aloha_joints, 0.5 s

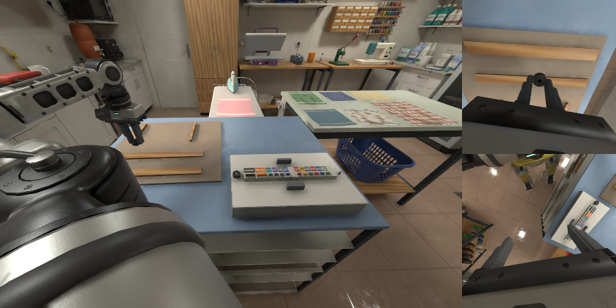R joints 158 17 -106 85 -26 104 -113, 279 -42 443, 0 0 -100, 0 100 0, 110. L joints 89 125 -82 101 92 -98 18, 149 611 131, 0 1 -100, -66 75 1, 24. Torso joints 452. Base. Head 48 39. Camera 97 64 426, 52 58 -63, 74 -67 0
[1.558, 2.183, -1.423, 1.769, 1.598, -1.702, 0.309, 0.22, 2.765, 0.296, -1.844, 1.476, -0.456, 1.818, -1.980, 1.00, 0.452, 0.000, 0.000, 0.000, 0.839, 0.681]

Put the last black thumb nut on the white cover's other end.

[1.586, 1.990, -1.411, 2.003, 1.640, -1.729, 0.607, 0.00, 2.765, 0.296, -1.843, 1.475, -0.455, 1.819, -1.980, 1.00, 0.451, 0.000, 0.000, 0.000, 0.839, 0.680]
